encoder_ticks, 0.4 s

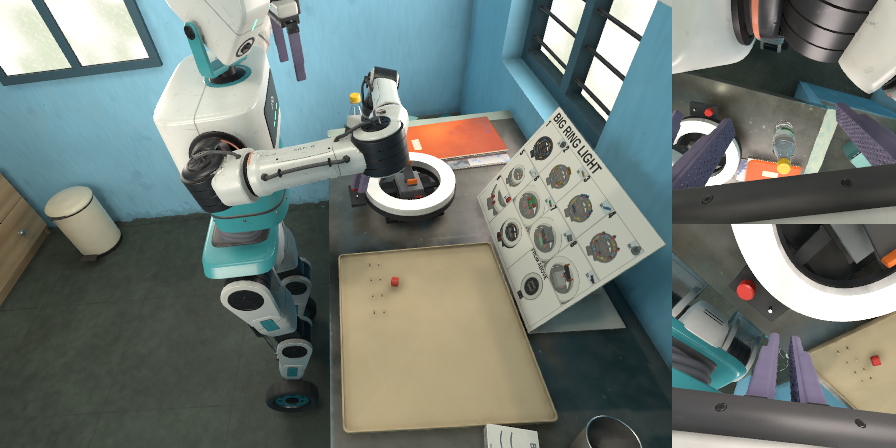R joints 99 9 -98 96 -65 99 45, 322 -40 122, -30 -26 -92, 66 -75 0, 13. L joints 133 59 -69 132 -30 111 -69, 184 223 342, 0 0 -100, -35 94 0, 128. Torso joints 404. Base. Camera 294 -822 789, -4 70 -71, 99 -6 -11
3180,2149,930,3136,1308,3173,2556,13,3559,2714,1267,3548,1701,3315,1264,128,404,0,0,2048

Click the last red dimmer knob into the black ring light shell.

3190,2228,913,3275,1196,3188,2287,12,3559,2714,1267,3549,1700,3315,1265,128,405,0,0,2048
